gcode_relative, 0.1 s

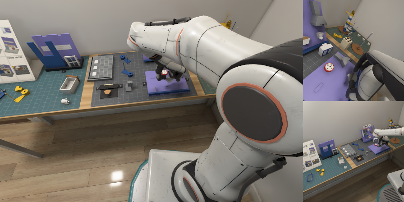R 508 112 67, 1 -1 -100, 33 -94 1, 19, tips 24 38 155, 24 94 157, 9 64 89, -15 61 79, -31 59 72. Base. Camera 12 163 581, 56 5 -83, 9 -100 0

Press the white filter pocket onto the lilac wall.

G91 G1 X-0.6 Y1.6 Z-10.2 A-0.1 B-0.3 C-2.1 S4.2
